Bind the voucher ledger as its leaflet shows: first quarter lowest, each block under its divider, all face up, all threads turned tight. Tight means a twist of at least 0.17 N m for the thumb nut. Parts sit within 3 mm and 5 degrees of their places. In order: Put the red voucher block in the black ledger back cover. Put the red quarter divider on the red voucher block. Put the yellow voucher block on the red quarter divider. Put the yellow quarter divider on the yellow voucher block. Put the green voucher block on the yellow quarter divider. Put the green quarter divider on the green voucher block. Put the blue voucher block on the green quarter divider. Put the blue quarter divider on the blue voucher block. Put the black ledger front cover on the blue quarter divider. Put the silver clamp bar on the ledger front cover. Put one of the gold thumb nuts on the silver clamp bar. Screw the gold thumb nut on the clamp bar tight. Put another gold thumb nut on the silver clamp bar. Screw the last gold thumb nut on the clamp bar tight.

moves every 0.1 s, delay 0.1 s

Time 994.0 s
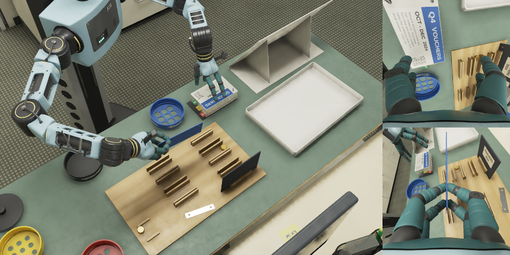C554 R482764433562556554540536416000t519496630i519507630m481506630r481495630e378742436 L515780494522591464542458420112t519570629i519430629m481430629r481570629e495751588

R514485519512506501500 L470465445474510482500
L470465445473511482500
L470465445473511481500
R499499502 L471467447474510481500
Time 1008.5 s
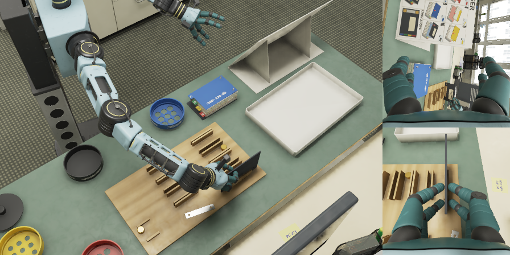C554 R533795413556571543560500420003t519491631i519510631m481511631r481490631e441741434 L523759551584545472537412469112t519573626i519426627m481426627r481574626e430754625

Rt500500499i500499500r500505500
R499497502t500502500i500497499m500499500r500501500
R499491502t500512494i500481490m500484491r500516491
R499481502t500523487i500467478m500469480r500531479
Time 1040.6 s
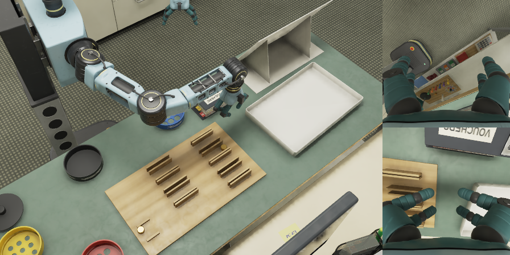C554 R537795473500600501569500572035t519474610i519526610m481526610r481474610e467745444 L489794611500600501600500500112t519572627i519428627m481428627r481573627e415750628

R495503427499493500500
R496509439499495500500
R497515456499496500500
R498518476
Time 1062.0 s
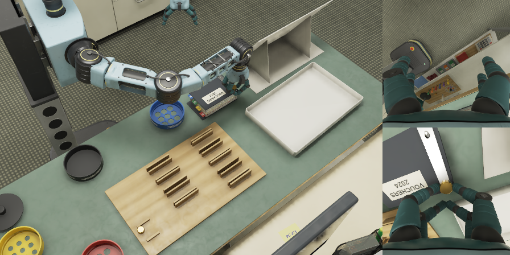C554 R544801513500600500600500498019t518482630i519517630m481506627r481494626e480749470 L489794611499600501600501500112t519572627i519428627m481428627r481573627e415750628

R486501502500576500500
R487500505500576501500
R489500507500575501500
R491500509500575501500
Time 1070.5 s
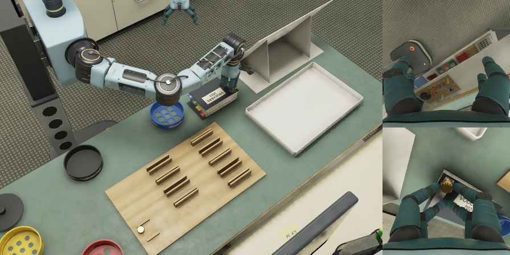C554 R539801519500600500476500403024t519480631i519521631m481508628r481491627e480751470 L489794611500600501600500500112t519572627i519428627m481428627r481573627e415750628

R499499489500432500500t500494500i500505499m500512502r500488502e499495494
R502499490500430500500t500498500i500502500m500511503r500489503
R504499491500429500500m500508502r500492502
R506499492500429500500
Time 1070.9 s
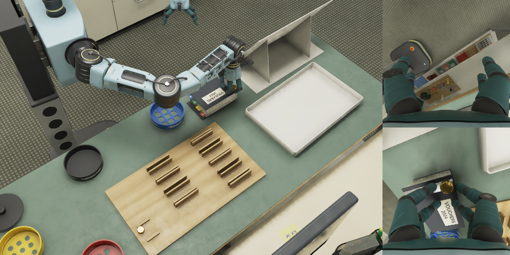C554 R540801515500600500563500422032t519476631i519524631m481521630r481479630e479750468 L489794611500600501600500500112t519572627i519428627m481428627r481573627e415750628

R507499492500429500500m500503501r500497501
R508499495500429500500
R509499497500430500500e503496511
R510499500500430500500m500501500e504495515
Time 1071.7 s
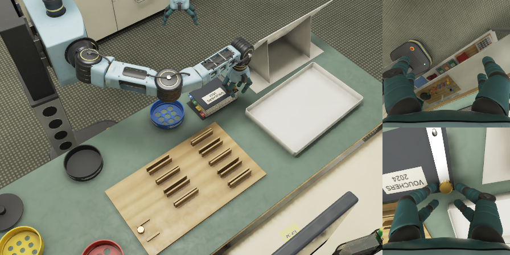C554 R547801514500600500572500570032t519476631i519524631m481524631r481477631e481748474 L489794611500600501600500500112t519572627i519428627m481428627r481573627e415750628

R504498510500429500500
R502498511500429500500
R500499511500430499500
R498499512500430499500
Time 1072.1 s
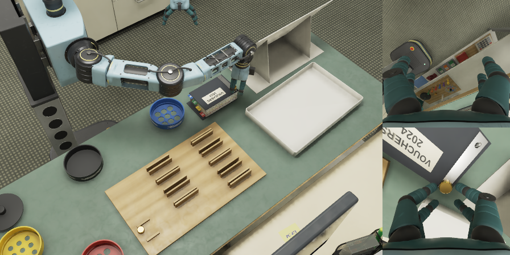C554 R549801518499600500507500600032t519476631i519524631m481524631r481477631e482747479 L489794611500600501600500500112t519572627i519428627m481428627r481573627e415750628

R496499510500430499500
R493499510500429500500e501496505
R491499509500429500500
R490499508500429500500
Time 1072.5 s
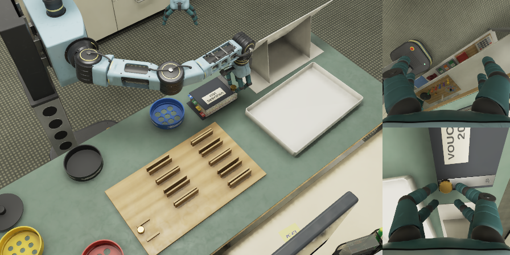C554 R547801521500600500424500565032t519476631i519524631m481524631r481477631e482747480 L489794611500600501600500500112t519572627i519428627m481428627r481573627e415750628

R489498506500429500500
R487499503500430500500
R487499500500430500500
R488499499501435500500t500504500i500495500m500495500r500505500
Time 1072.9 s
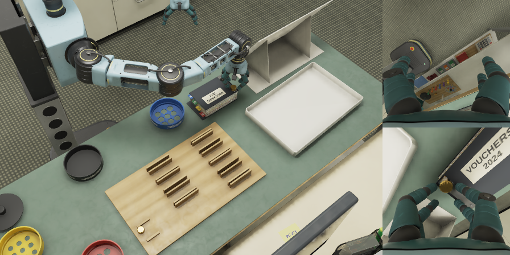C554 R544801522500600499400500498032t519476631i519524631m481524631r481477631e482747477 L489794611500600501600500500112t519572627i519428627m481428627r481573627e415750628

R490499498501445500500
Rt500504500i500495500
R498499500500497500500t500504500i500495500m500495500r500505500e501498503
R503499502500527500500t500502500i500498500m500498500r500501500e501497508
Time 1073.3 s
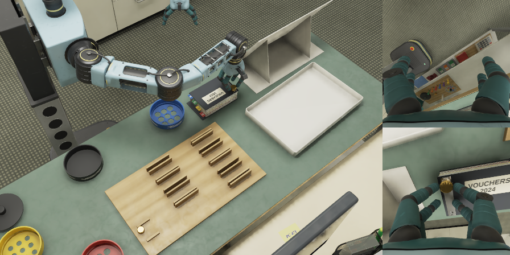C554 R542801522500600500411500454022t519481631i519519631m481519631r481482631e481747474 L489794611500600501600500500112t519572627i519428627m481428627r481573627e415750628

R506499502500550500500t500510496i500484494m500484494r500516494
R508499501500563500500t500520490i500468483m500471484r500529484
R509499500499569500500t500524488i500463477m500467479r500533479
R509499497499570500500t500521490i500466481m500480487r500521487
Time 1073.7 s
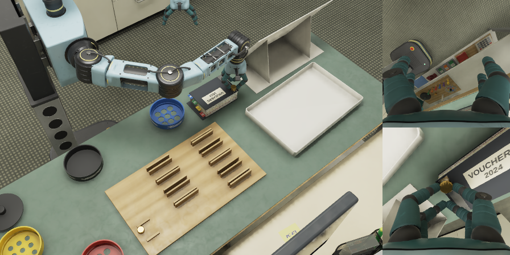C554 R545801522500600500402500517018t519483630i519517630m481505626r481495626e482747478 L489794611499600501600501500112t519572627i519428627m481428627r481573627e415750628

R508498495499571500500t500521491m500481489r500519489
R506498493500571499500i500468482e502498507
R505498492500571499500t500520492i500468483m500482490r500518490e501497504
R503498491500571500500t500519491i500470484m500483490r500517490
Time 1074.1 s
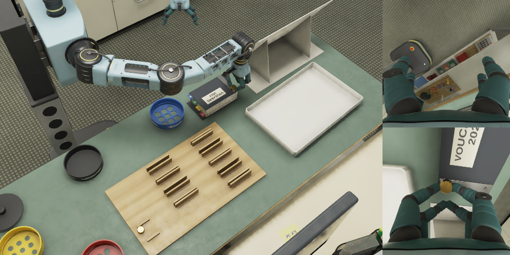C554 R548801520500600500456500590018t519483630i519517630m481505626r481495626e482747480 L489794611499600501600501500112t519572627i519428627m481428627r481573627e415750628

R501498490500570500500t500519492i500471485m500484491r500516491
R498499489500571500500t500518493i500473487m500486492r500514492
R496498489499571500500t500517493m500486493r500514493
R494498490500571500500i500474487m500487493r500513493
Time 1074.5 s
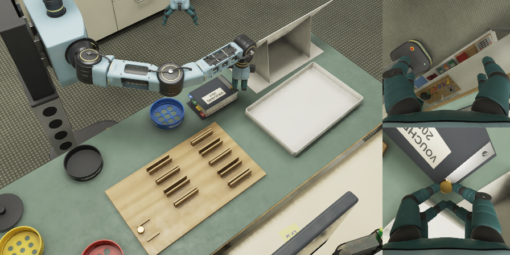C554 R549801516500600500527500596018t519483630i519517630m481506627r481495627e482748478 L489794611500600501600500500112t519572627i519428627m481428627r481573627e415750628

R492499491500570500500i500474488e498502489
R490498493500570500500t500516494i500475489m500488494r500512494e498500488
R488499495500571500500i500476489
R487498497500571500500
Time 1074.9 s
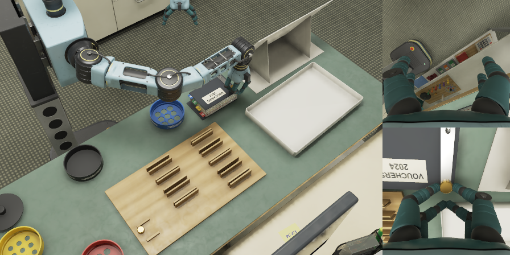C554 R546801513500600500589500546018t519483630i519517631m481506627r481495627e481748473 L489794611500600501600500500112t519572627i519428627m481428627r481573627e415750628

R487499499500571500500t500515494m500489494r500511494
R487499501500571501500t500514495i500477490r500510495
R487499503500571500500m500490495e498502494
R488498506500571500500e499501497
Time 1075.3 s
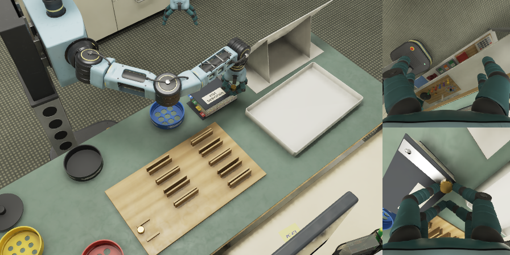C554 R542801513500600500589500455018t519483630i519518631m481506627r481495627e480750469 L489794611500600501600500500112t519572627i519428627m481428627r481573627e415750628

R490499508500571500500e499500499
R491499509501571500500
R493499510501571500500t500513496i500478491m500491496r500509496
R495499511500571500500i500479491m500492496r500508496
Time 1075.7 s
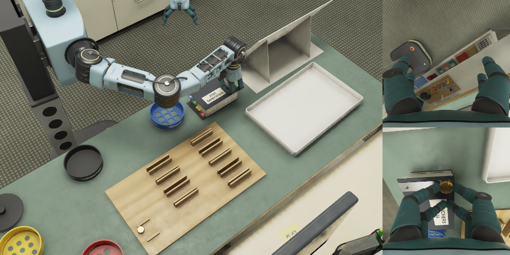C554 R539801516500600500527500404018t518483630i519518631m481506627r481494627e479750468 L489794611500600501600500500112t519572627i519428627m481428627r481573627e415750628

R498499512500570500500
R500499511500565500500t500512496i500480492m500493497r500507497
R501499509500555500500t500511496i499481492m500494497r500506497
R501499506500539500500t500510497i499482493m500495498r500504498
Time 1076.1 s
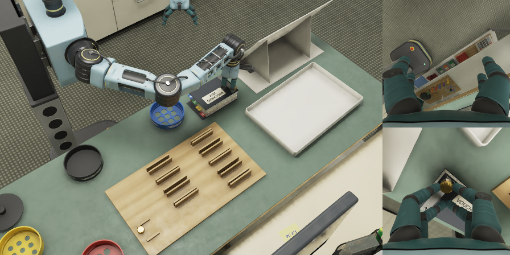C554 R540801520500600500462500408019t518483631i519518631m481506627r481494627e480752471 L489794611500600501600500500112t519572627i519428627m481428627r481573627e415750628

R500499503500522500500t500509497i499484494m500496498
R499499501i499484494m500497498r500503498
Rt500508497i499485494m500497499r500503499
Ri499485494m500497499
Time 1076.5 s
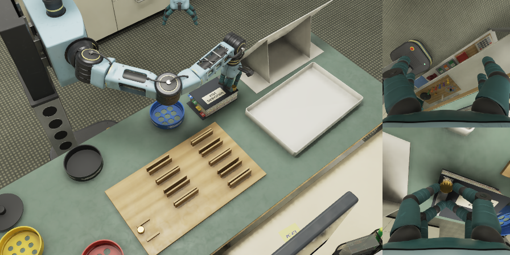C554 R540801520500600500445500417019t518482631i519518631m481507628r481494628e480752472 L489794611500600501600500500112t519572627i519428627m481428627r481573627e415750628

Ri499485494
hold
Rt501510497i499484494m500496498r500504498
R498499499500493500500t500505498i499492497m500498499r500502499e501496501
R497499498500481500500t499500500i500501500m500500499r500499500
R497499495500464500500t500498500i500502500m500502500r500498500
R497499492500448499500t500496500i500504500m500504500r500496500
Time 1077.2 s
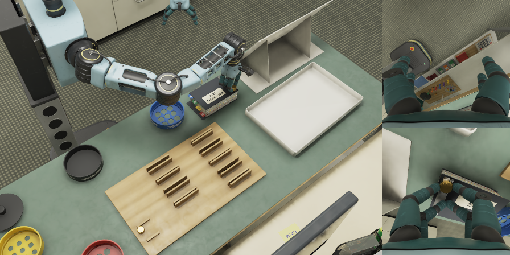C554 R540801520500600500456500410021t518482631i519519631m481507627r481493628e480751471 L489794611500600501600500500112t519572627i519428627m481428627r481573627e415750628

R498499491500437499500t500493500i500506500m500511502r500489502
R499499490500432500500t500494500m500512503r500488503
R501499490500430500500t500498500i500502500m500511502r500489502
R503499490500429500500m500507502r500492502e501495499
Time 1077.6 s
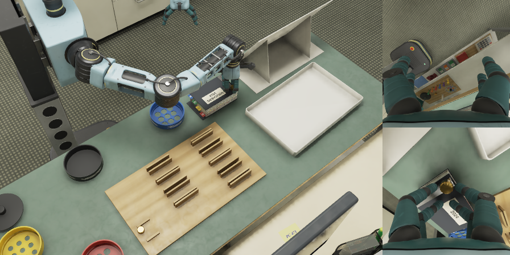C554 R540801517500600500526500403033t518475631i519525631m481517630r481483630e479751469 L489794611500600501600500500112t519572627i519428627m481428627r481573627e415750628

R505499491500429500500m500505501r500495501e501495501
R507498493500430500500e502495505
R509499495500430500500e503495509
R510499498500429500500r500499500
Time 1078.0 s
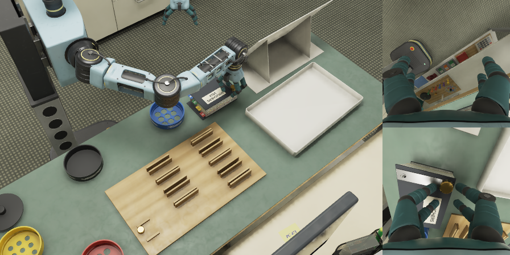C554 R542801514500600500589500454032t518476631i519524631m481523631r481477631e480749469 L489794611500600501600500500112t519572627i519428627m481428627r481573627e415750628

R510499500500429500500
R509499502500429499500
R508498504500430499500
R507498506500429499500
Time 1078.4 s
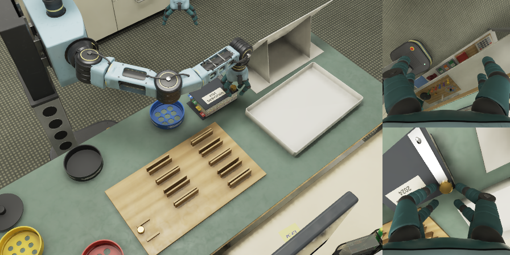C554 R546801514500600500590500544032t518476631i519524631m481523631r481476631e481748473 L489794611500600501600500500112t519572627i519428627m481428627r481573627e415750628

R506499508500429500500
R505499510500429500500
R503499511500430500500e502494517
R500499511500430499500
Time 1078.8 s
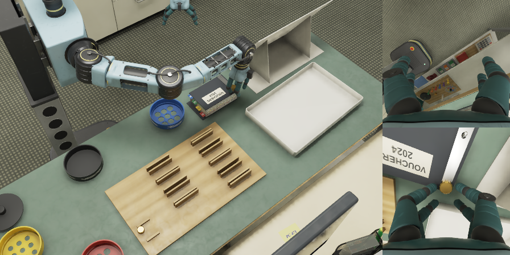C554 R549801517499600500528500596032t518476631i519524631m481523631r481476631e482748478 L489794611500600501600500500112t519572627i519428627m481428627r481573627e415750628

R497498511500429499500
R495499511500429499500
R494499510500429500500
R492499509500430500500
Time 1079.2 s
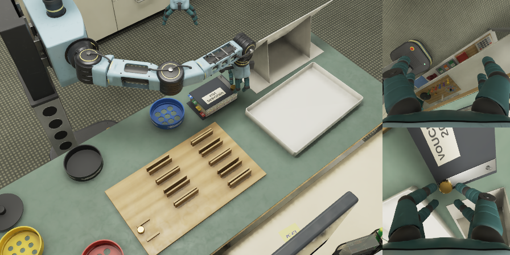C554 R548801520500600500457500590032t518476631i519524631m481523631r481476631e482747480 L489794611500600501600500500112t519572627i519428627m481428627r481573627e415750628

R490499508500430500500
R488499506500430500500e499500496
R487499503500429500500e499499493
R487499500500429500500e499499491
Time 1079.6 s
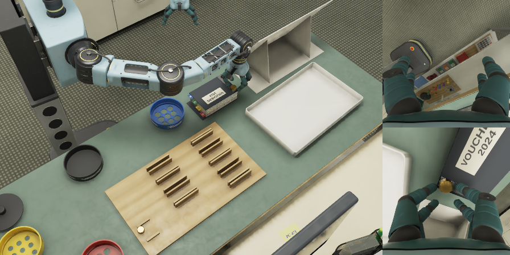C554 R545801522500600500404500529032t518476631i519524631m481523631r481476631e482747478 L489794611499600501600501500112t519572627i519428627m481428627r481573627e415749628

R488499499500435500500t500504500i500495500m500496500r500505500e498499490
R490499498500445500500e498498491
R493499499500468500500t500504500i500495500m500496500e499499496
R498499500500498500500t500504500i500495500m500496500r500505500
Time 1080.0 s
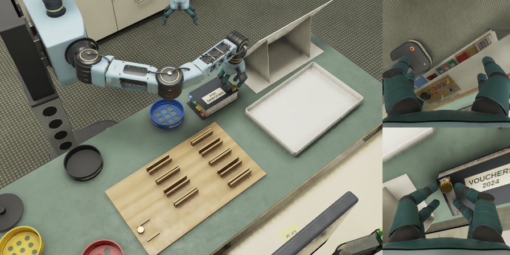C554 R542801522500600500411500454024t518480631i519520631m481520631r481481631e481746474 L489794611500600501600500500112t519572627i519428627m481428627r481573627e415750628

R503499502500527500500t500504500i500495500m500496500
R507499502500550500500t500504499i500492498m500494498r500507498
R509499501500563500500t500514494i500476489m500478490r500522490
R509499500500569500500t500523488i500464478m500467481r500533480
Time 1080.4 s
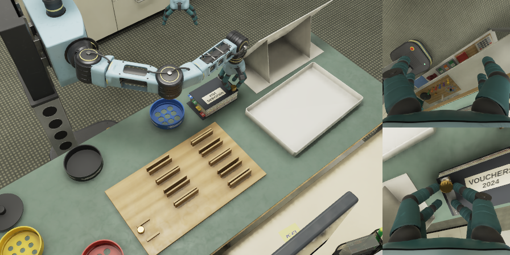C554 R544801522500600500400500497019t518482630i519518631m481511628r481490629e482747477 L489794611500600501600500500112t519572627i519428627m481428627r481573627e415750628

R509499498500570500500t500521490i500466480m500474485r500525484
R508499496500571499500i500467482m500481489r500519489e502499511
R507498493499571499500t501519492i500469484m500483491r500517490e501497508
R505498492499571499500t501518493i500470485m500484492r500516492e501497505
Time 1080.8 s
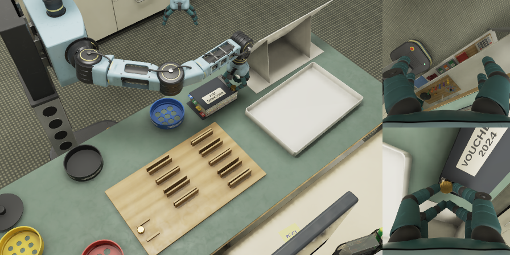C554 R547801521500600500431500572018t518483630i519517631m481506626r481495626e482747480 L489794611500600501600500500112t519572627i519428627m481428627r481573627e415750628

R503498491500570500500i500471486m500485492r500515492
R501498490500570500500t500517494i500473487m500487493r500514493
R498499489500571500500t500516494i500475488m500488494r500512493
R496499489500571500500t500515494i500477489m500490494r500511494
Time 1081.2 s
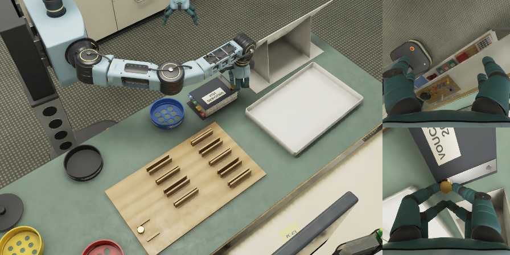C554 R549801518500600500496500600018t519482630i519517631m481506627r481495627e482747479 L489794611500600501600500500112t519572627i519428627m481428627r481573627e415750628

R494499490500571500500t500514495i500478491m500491496r500509495
R492499491500571500500t500513495i500479491m500492496r500508496e498500488
R490499492500571500500i500480491m500493496
R489499494500571500500t500513496i500480492m500493497r500507497
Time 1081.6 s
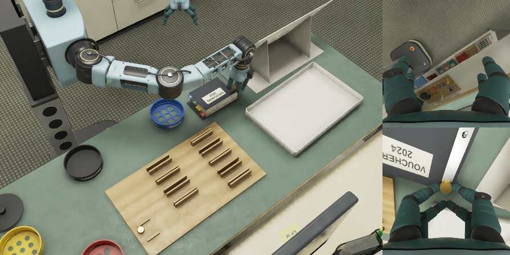C554 R547801514500600500571500570018t518482630i519517631m481506627r481495627e481748474 L489794611500600501600500500112t519572627i519428627m481428627r481573627e415750628

R488499496500571500500t500512496i500481492
R487499499500571500500m500493497
R487499501500571500500m500494497r500506497
R487499503500570500500i500482493e498503494
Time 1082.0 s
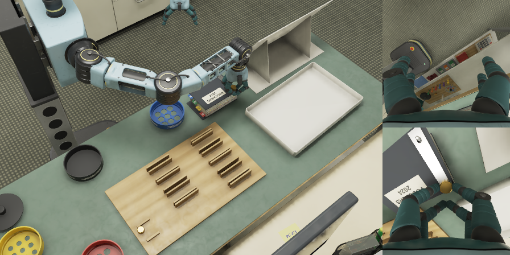C554 R544801513500600500600500495018t518482631i519517631m481506627r481494627e480749469 L489794611499600501600501500112t519572627i519428627m481428627r481573627e415750628

R488499506500570500500t501511496m500495497e499501497
R489499508500571500500r500505497e500501500
R491499509501571500500t500510497i500482493m500496498e501502502
R493499511501571500500
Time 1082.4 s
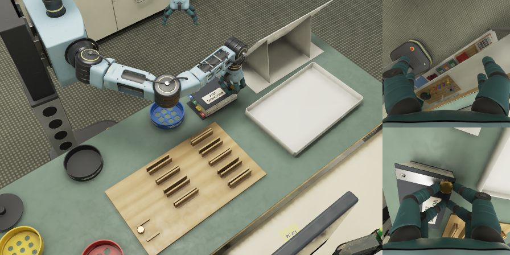C554 R540801515500600500555500417019t519483630i519518631m481507627r481494627e479750468 L489794611500600501600500500112t519572627i519428627m481428627r481573627e415750628

R495499511501571500500
R498499512500571500500
R499499511500565500500
R501499509500555500500
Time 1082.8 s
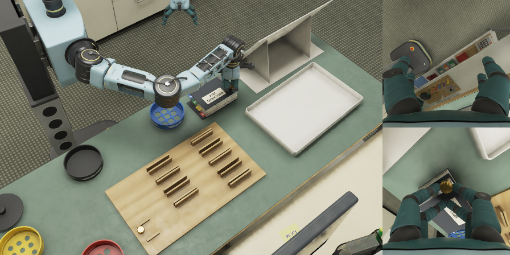C554 R539801518500600500486500401019t518483631i519518631m481507627r481494627e480751470 L489794611500600501600500500112t519572627i519428627m481428627r481573627e415750628

R501499506500539500500t501509497i500483494r500504499
R500499504500522500500m500497499
Ri500484494r500503499
Rt500507498i500486495m500499500r500501500
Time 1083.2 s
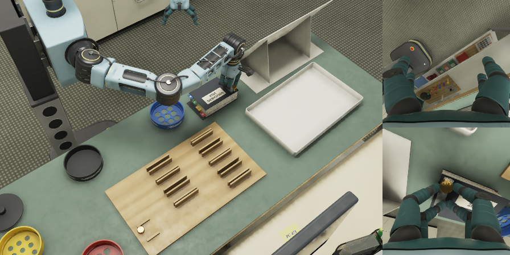C554 R540801520500600500445500416019t519483631i519518631m481507627r481494628e480752472 L489794611500600501600500500112t519572627i519428627m481428627r481573627e415750628

Rt500504499i500491497m500504501r500496501
Rt500503500i500493498m500505502r500495502
R498499500500498500500t500502499i500494498m500503501r500497501
R497497499500487500500t500501500i500498500m500499500r500501500e501495500
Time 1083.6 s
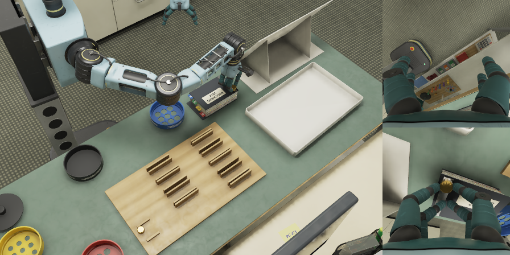C554 R540801520500600500444500417020t519482631i519518632m481510629r481491629e480752472 L489794611500600501600500500112t519572627i519428627m481428627r481573627e415750628

R497496497500473500500t500499500i500501500m500498499r500502499
R497496494500455500500t500497500i500503500m500500499r500500499
R497496491500442500500t500495500i500504500m500504500r500496500
R498498490500433500500t500494500i500505499m500511502r500488502
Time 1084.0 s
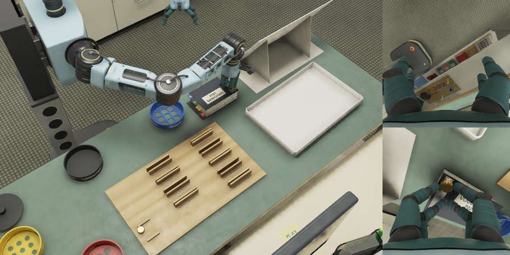C554 R540800519500600500476500403025t519480631i519521632m481510628r481491628e480751470 L489794611500600501600500500112t519572627i519428627m481428627r481573627e415750628

R500499489500430500500t500497500i500503499m500511502r500488502
R503499489500430500500i500501499m500509502r500490502e500497498
R505499491500430500500m500506501r500494501e501495501
R506499492500429500500m500504501r500496501e502496504
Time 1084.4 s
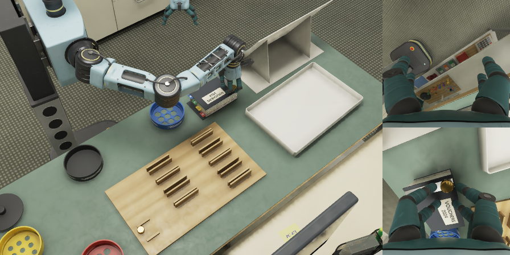C554 R541800515500600500562500422032t519476631i519524631m481521630r481479631e479750468 L489794611500600501600500500112t519572627i519428627m481428627r481573627e415750628

R507499494500429500500e502496506
R509499496500429500500e503496510
R510499499500429500500
R510499501500429500500
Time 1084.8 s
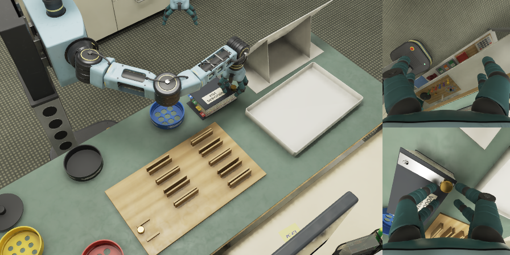C554 R543800513499600500599501483032t519476631i519524631m481523631r481477631e480748470 L489794611500600501600500500112t519572627i519428627m481428627r481573627e415750628

R509499503500430500500
R508498505501430499500
R507499507501429499500
R505499509500429499500
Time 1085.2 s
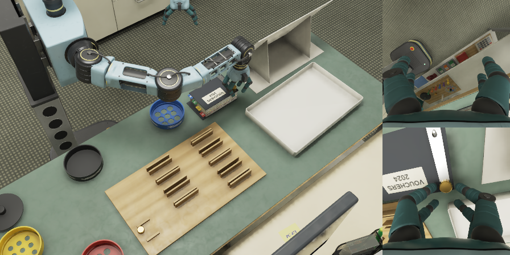C554 R547800515499600501572500569032t519476631i519524631m481523631r481477631e481748475 L489794611500600501600500500112t519572627i519428627m481428627r481573627e415750628

R503499510500429499500e504495517
R501499511499429500500
R499498511500429500500
R496499512500429500500
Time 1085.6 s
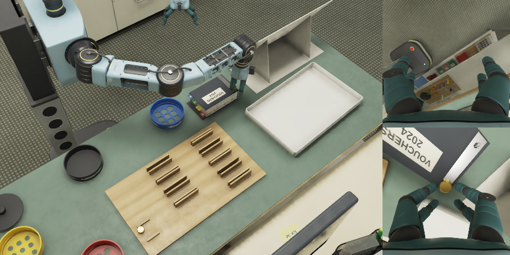C554 R549800518499600500507500600032t519476631i519524631m481523631r481477631e482747480 L489794611500600501600500500112t519572627i519428627m481428627r481573627e415750628

R495499511500430499500
R492499510500430499500
R491499508500430499500e500497498
R489499506500429500500
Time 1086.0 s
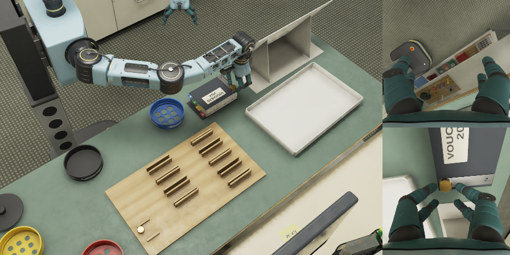C554 R547800521500600500432500573032t519476631i519524631m481523631r481477631e482747480 L489794611500600501600500500112t519572627i519428627m481428627r481573627e415750628

R488499504500429500500
R487499502500429500500
R487499500500431500500t500506500i500494500m500495500r500505500
R489499499500440500500t500511500i500489500m500490500
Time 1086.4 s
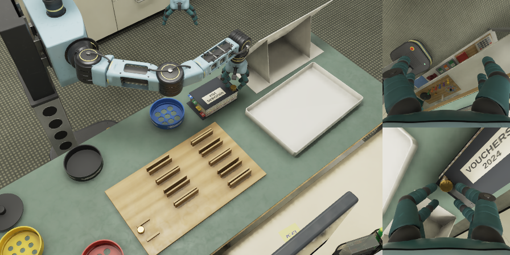C554 R544800523500600500400500498032t519476631i519524631m481523631r481477631e482747476 L489794611500600501600500500112t519572627i519428627m481428627r481573627e415750628

R491498498500452500500t500505500m500493500r500505500
R494499498500471500500t500503500i500501500m500495500r500505500
R496499499500486500500t500500499i500501499m500497500r500505500
Rt500507498i500490497m500493498r500507498
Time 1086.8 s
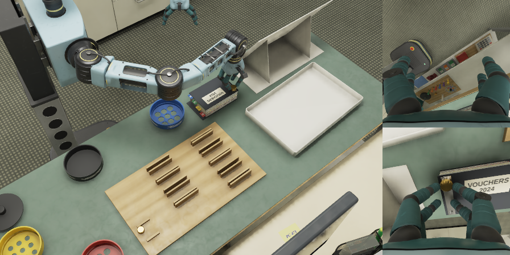C554 R542800522501600500414500448022t519482632i519520632m481515631r481483631e481747474 L489794611500600501600500500112t519572627i519428627m481428627r481573627e415750628

R498499500500501500500t500517493i500473489m500478490r500521490
R500499501500513500500t500526487i500461478m500467479r500532480
R503499502500528500500t500527485i500460475m500471479r500529480
R506500503500546500500t500525487i500463478m500478484r500523485e502498513
